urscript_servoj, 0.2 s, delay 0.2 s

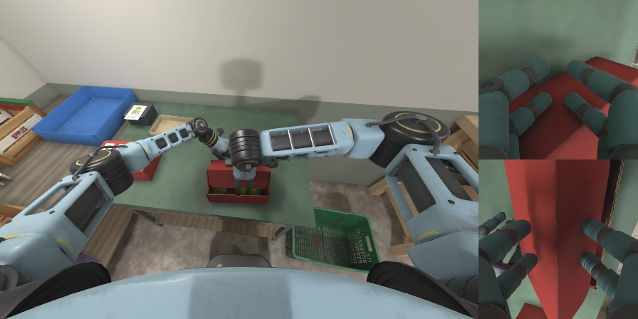R joints 83 23 -96 117 -117 88 98, 403 -17 166, 30 -2 -95, -95 3 -30, 47, tips 19 -33 131, 19 31 130, -19 31 130, -19 -30 130. L joints 63 21 -83 57 -69 59 -78, 539 17 57, -8 -64 -76, -10 -76 64, 15, tips 19 16 131, 19 -15 131, -19 -15 131, -19 15 131. Torso joints 771. Base. Head 0 55. Camera 125 1 641, 57 0 -82, 0 -100 0
servoj([1.4515, 0.4051, -1.6678, 2.0453, -2.0383, 1.5368, 1.7041]) # right
rq_move(148) # right
set_thumb([0.019, -0.033, 0.131]) # right
set_index([0.019, 0.031, 0.130]) # right
set_middle([-0.019, 0.031, 0.130]) # right
set_ring([-0.019, -0.030, 0.130]) # right
servoj([1.0965, 0.3705, -1.4509, 0.9896, -1.2005, 1.0238, -1.3659]) # left
rq_move(222) # left
set_thumb([0.019, 0.016, 0.131]) # left
set_index([0.019, -0.015, 0.131]) # left
set_middle([-0.019, -0.015, 0.131]) # left
set_ring([-0.019, 0.015, 0.131]) # left
set_torso([0.771])
set_base([0.000, 0.000, 0.0000])
set_head([-0.0023, 0.9581])

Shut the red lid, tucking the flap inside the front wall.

servoj([1.4088, 0.3293, -1.8838, 2.1798, -2.4891, 1.6221, 1.9918]) # right
rq_move(153) # right
set_thumb([0.019, -0.032, 0.131]) # right
set_index([0.019, 0.028, 0.130]) # right
set_middle([-0.019, 0.029, 0.130]) # right
set_ring([-0.019, -0.029, 0.130]) # right
servoj([1.0966, 0.3685, -1.4505, 0.9854, -1.1997, 1.0249, -1.3680]) # left
rq_move(221) # left
set_index([0.019, -0.016, 0.131]) # left
set_ring([-0.019, 0.016, 0.131]) # left
